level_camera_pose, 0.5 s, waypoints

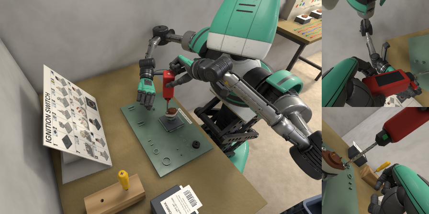R -60 633 555, -19 80 -57, 23 -53 -82, 2, tips 17 34 107, 18 59 108, 6 43 74, -10 40 66, -21 39 59. L 33 460 551, -76 64 8, -12 -1 -99, 36, tips 16 -22 124, 22 -73 126, 6 -72 125, -10 -43 56, -22 -42 51. Base. Camera 745, 0 74 67, 100 0 0
R485658389481580443523447418002t500500500i500500500m500500500r500500500l500500500 L508615388424564508488499401036t500500500i500500500m500500500r500500500l500500500 B500500500

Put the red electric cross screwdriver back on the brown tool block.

L508615388424565492509498400021t498467490i500521494m500517493
